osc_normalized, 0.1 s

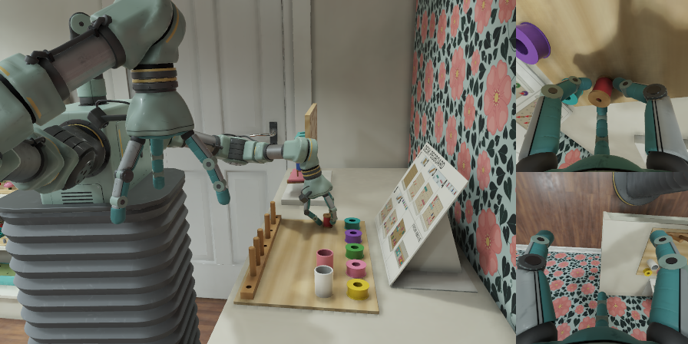R 304 -410 351, 0 0 -100, 57 82 0, 142, tips 0 -82 147, 71 41 147, -71 41 147. L 611 257 36, 30 -1 -96, -95 4 -30, 37, tips 0 27 146, 23 -13 146, -23 -13 146. Base. Camera 470 -952 530, -6 96 -26, 100 5 -5

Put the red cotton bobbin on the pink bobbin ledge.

[0.000, 0.000, 0.000, 0.000, 0.000, 0.000, -1.00, 0.000, 0.000, 0.000, 0.000, 0.000, 0.000, 0.000, 0.000, 0.000, -0.002, 0.001, -0.004, 0.000, 0.000, 0.000, 0.60, 0.000, 0.000, 0.000, 0.000, 0.000, 0.000, 0.000, 0.000, 0.000, 0.000, 0.000, 0.000]
